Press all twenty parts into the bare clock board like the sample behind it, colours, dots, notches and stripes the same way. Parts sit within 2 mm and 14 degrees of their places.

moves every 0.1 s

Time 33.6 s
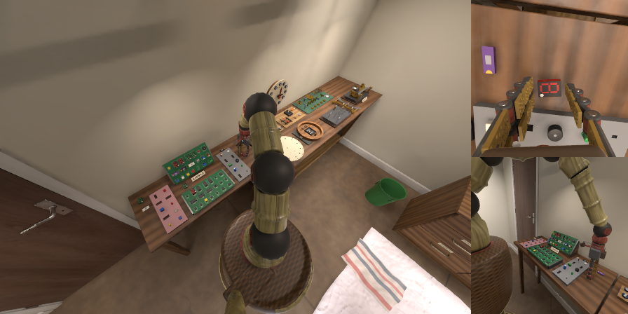C554 R515731427500600500574500432048e520583357

R500505498
R500502498
hold
R500499499
R500498500500500500479
hold
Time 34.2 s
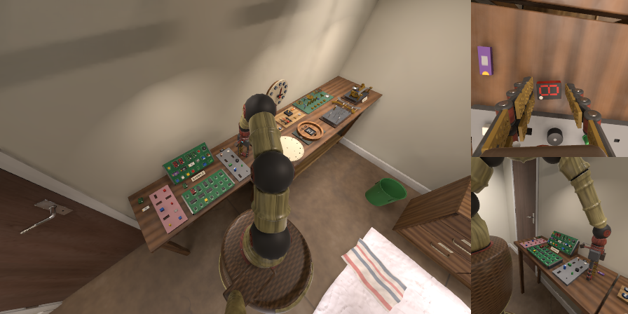C554 R515733427500600500574500432048e520585358

R500498499
hold
hold
hold
hold
hold
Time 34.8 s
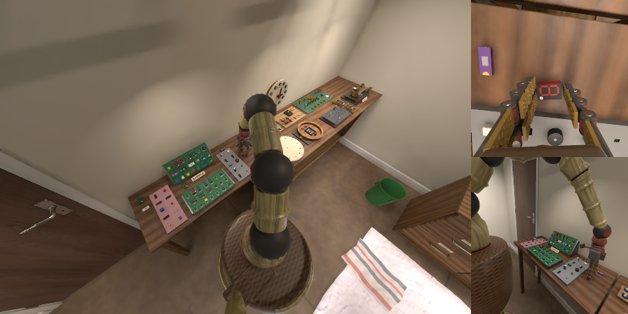C554 R515733427500600500574500432037e520585358

hold
hold
hold
hold
hold
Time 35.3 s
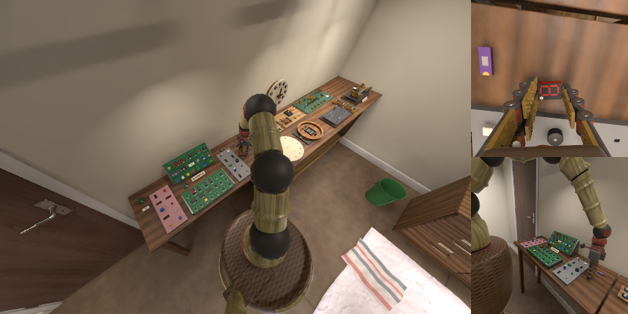C554 R515733427500600500574500432035e520585358

hold
hold
hold
R500497498
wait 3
R500493499
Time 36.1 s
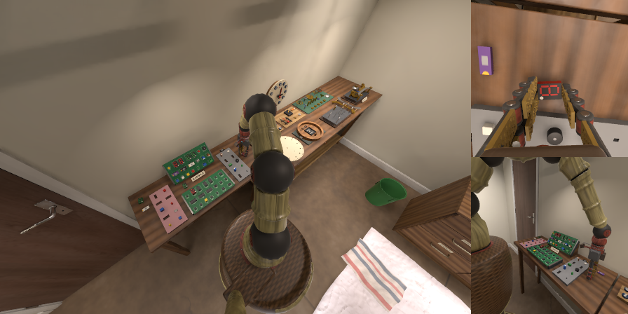C554 R515733426500600500574500432035e520584357

R499488498501499500500
R498480497501494500500
R495475493500488500500
R486472485500480500500
R476474476499473500500
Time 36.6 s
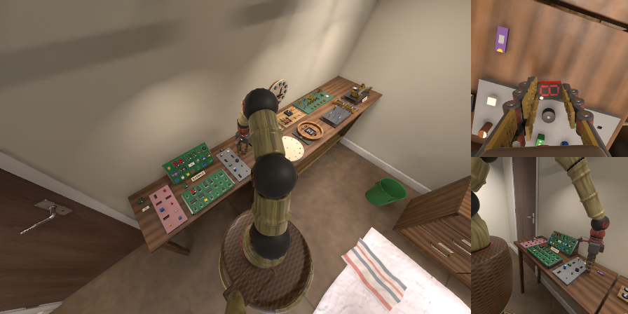C554 R511722422500600501587501450035e519577352

R467482467499466500500
R463490463499461500500
R462496462500458500500
R463498463500456500500
R464499463499455500500
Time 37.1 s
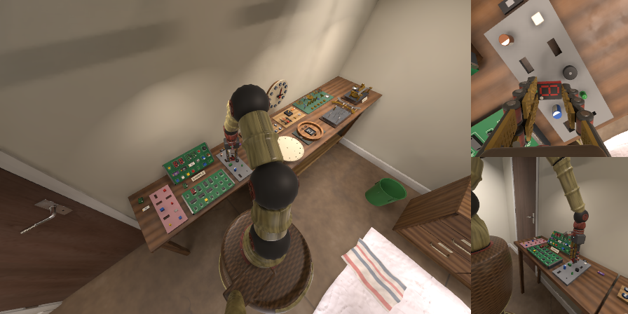C554 R492718405500600501598499522035e509568341

R465499464499455500500
R465498465500456500500
R465498465500456500500
R466499465499455500500
R465499465499455501500
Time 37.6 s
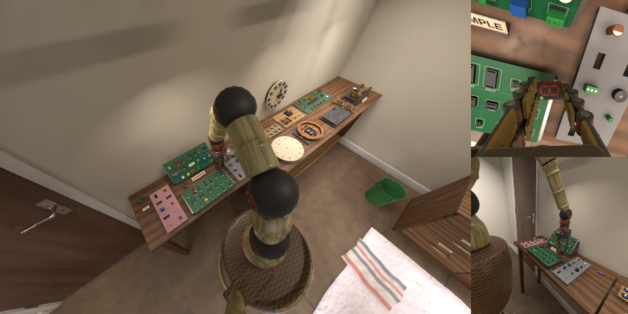C554 R474718387501600501551499586035e500564333

R465498465499455501500
R464498464500455500500
R463499463500456500500
R463499462499458500500
R464499464499462501500
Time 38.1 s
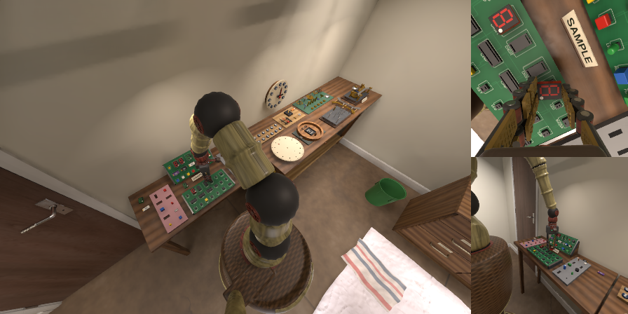C554 R455718368501600501474500597035e489561323

R467500467499467501500
R472501471499474501500
R477503476499481501500
R485505485499488501500
R492507492500493501500
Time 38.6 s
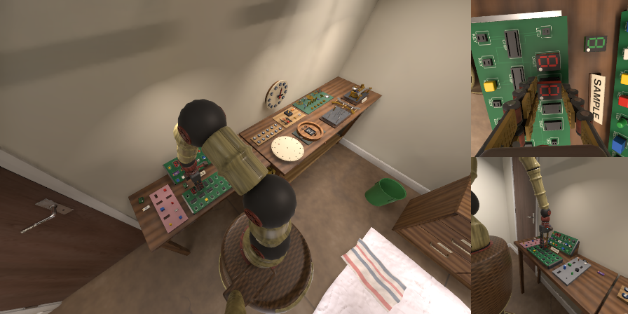C554 R443721357500600500440500580035e482562317

R498505498500497501500
hold
R502498500500500500500
hold
hold
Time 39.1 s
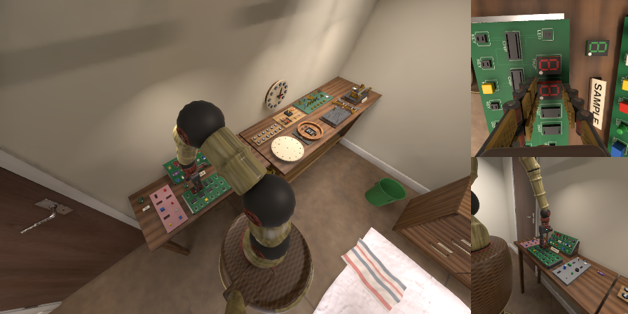C554 R442722356500600500439500579035e480563317

hold
hold
R502499501
R502499502
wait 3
R502500499
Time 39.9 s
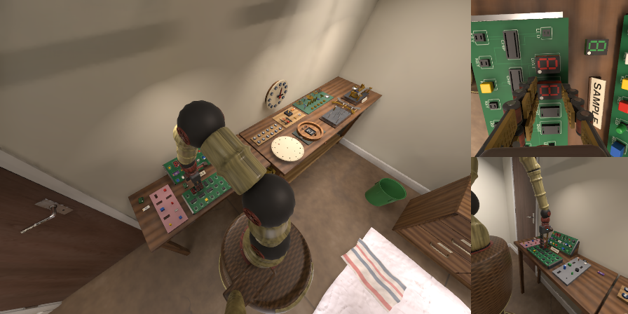C554 R442722357500600500439500579035e481563318

R502501500
R502503500
R501503500
R501505499
R501508500
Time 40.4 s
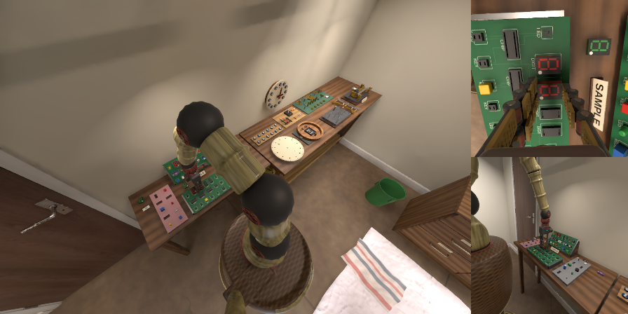C554 R442724357500600500439500579035e479565319

R501511500
R501514500
R501513500
R501511500
R501507500
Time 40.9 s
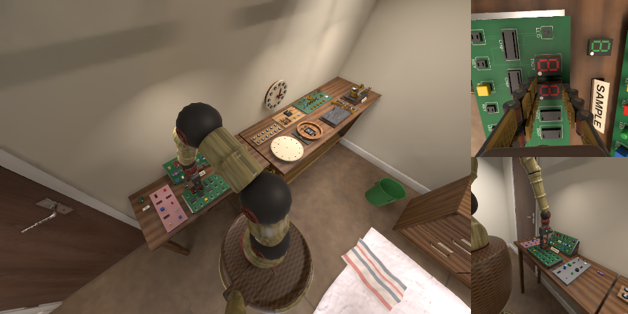C554 R441725358500600500439500579035e477566321

R501503500
R501500500
R501499500
hold
hold
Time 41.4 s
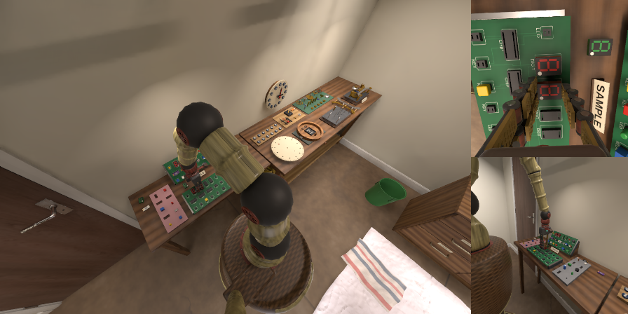C554 R442725357500600500439500579035e479565319

R502498499
hold
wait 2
R502498499500500500510
R502498499500500500507
hold
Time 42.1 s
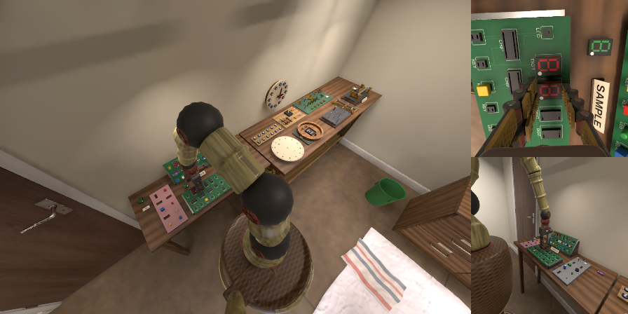C554 R443725356500600500439500579035e480565319

hold
hold
hold
hold
hold
hold
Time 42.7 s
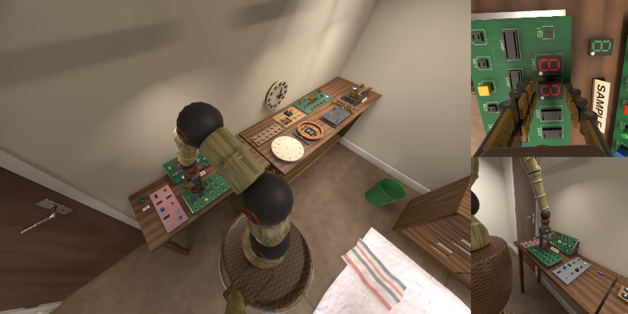C554 R443725356500600500439500579042e480565319

R501493501
R500488501500502500500
R495486502500509501500
R489489503500517500496
R482492506500528500500
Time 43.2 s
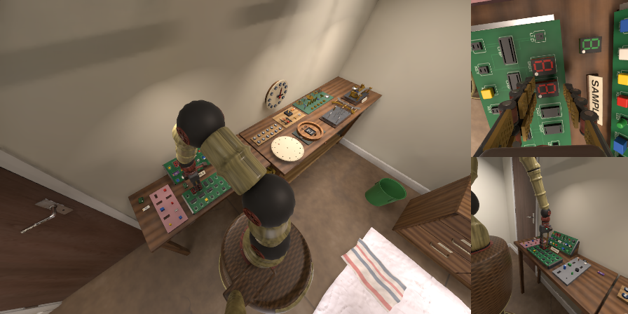C554 R440720357500600500449500586042e480563317

R478496507500536500500
R477497507500540501500
R478498506500542501500
R479498506500542501500
R480501506500542501500
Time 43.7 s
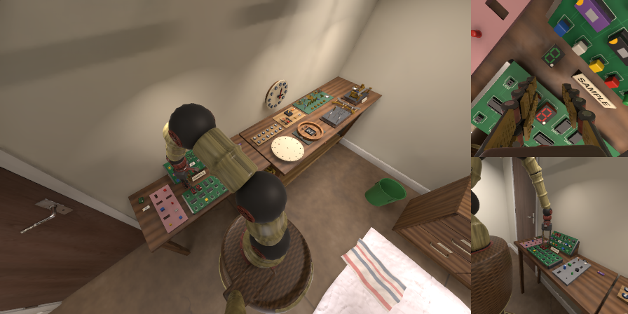C554 R428720361500600500518500598038e474566319

R480504506500541501500
R481507506500539501500
R485510505500533501500
R490512503500527501500
R496511501500519500500
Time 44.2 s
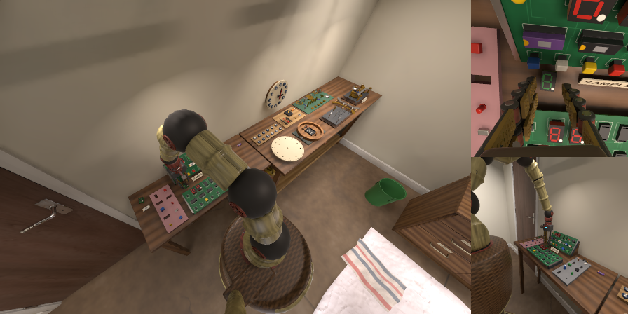C554 R419725364500600500574500568038e468572321

R499508500500513500500
hold
R501500500
R501498500500500501500
hold
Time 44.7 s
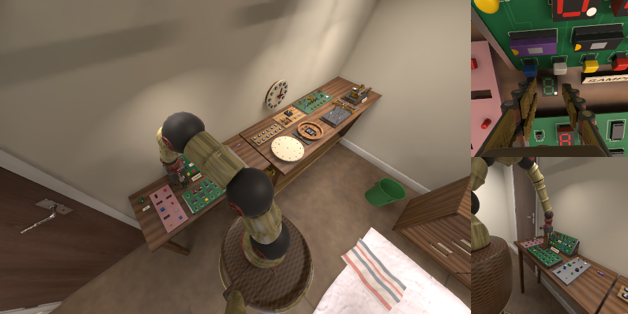C554 R418727364500600500581500559038e467574322

hold
R502502500
R502505500
R502508500
R501508500
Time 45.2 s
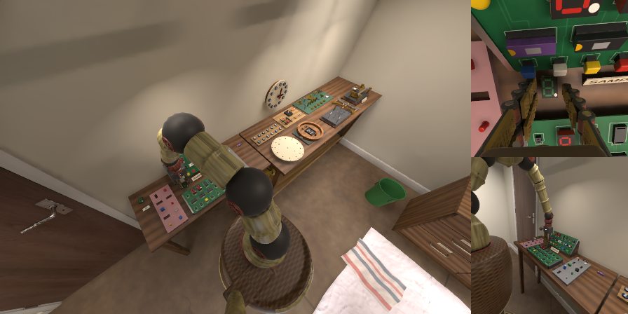C554 R419730364500600500581500558038e466576323

R502507500
R501505500
hold
R501500499
R501499499500500500479
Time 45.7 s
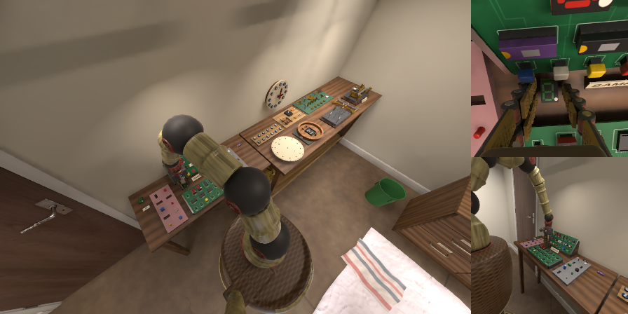C554 R419733364500600500581500559038e465578324

hold
hold
hold
hold
hold
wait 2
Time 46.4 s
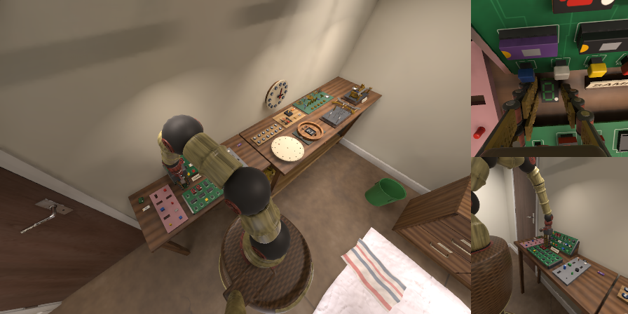C554 R419733364500600500581500559032e465578324

hold
hold
hold
hold
hold
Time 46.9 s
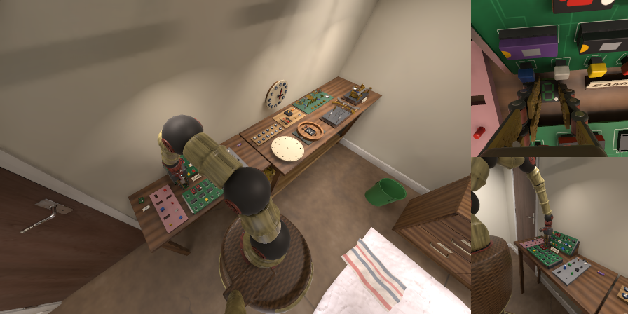C554 R419733364500600500581500559025e465578324

hold
hold
hold
R502494500
R502488500
R504479501
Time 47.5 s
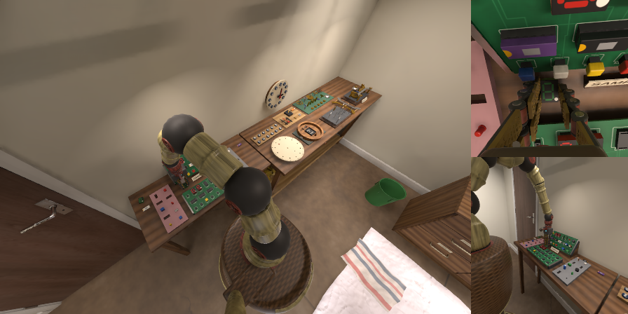C554 R419731364500600500581500559025e466577323

R509473501
R518473503
R527477504500499500500
R538484506
R546489507500499499500
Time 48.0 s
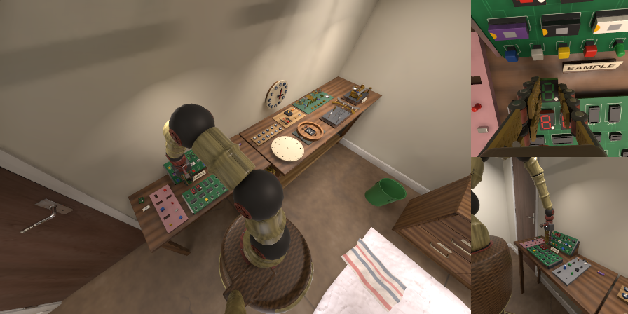C554 R427720365499600500581500559025e476567321

R553495508500499499500
R555497509500498499500
R553501508
R546503507
R532507505
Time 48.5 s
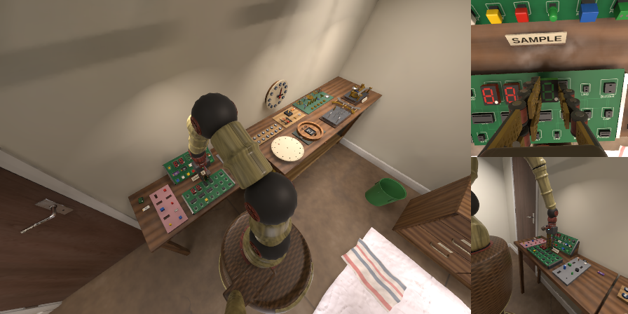C554 R455719369499600500579501561025e488562323

R518509502
R507506501
hold
hold
hold
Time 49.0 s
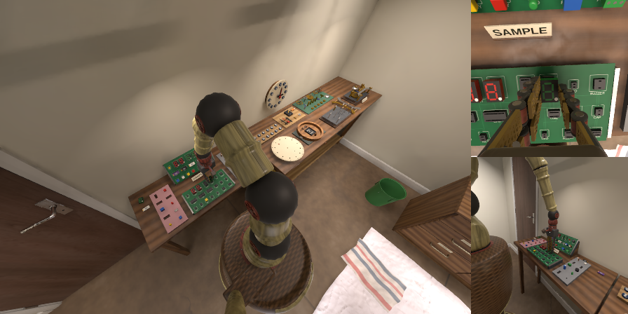C554 R460722370500600500579500561025e490563325

hold
R501500499
R501501499
R501502499
R501503499
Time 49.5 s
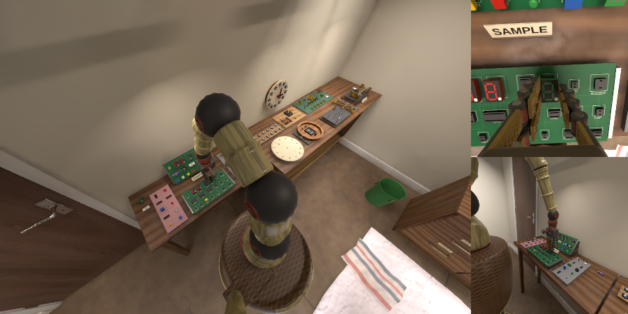C554 R460723370500600500579500561025e489564326

R501505499
R501508499
R501512499
R501515499
hold
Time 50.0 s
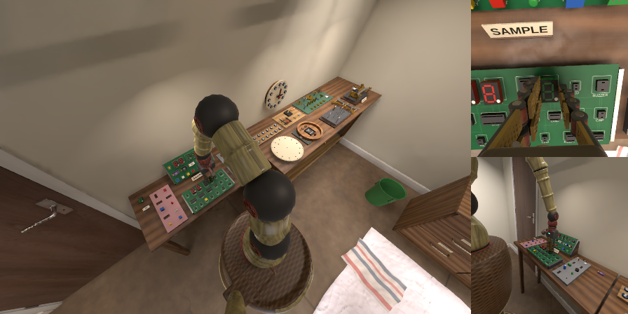C554 R459725371500600500579500561025e487566328

hold
R502507499
R502502499
R502500499
R502498499
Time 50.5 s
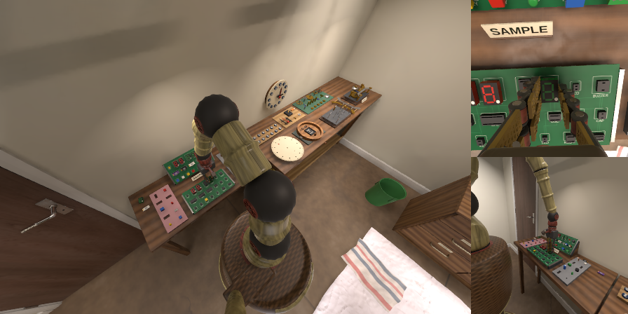C554 R459725370500600500579500561025e488565327

hold
hold
hold
R501498499500500500510
R501498499500500500507
hold
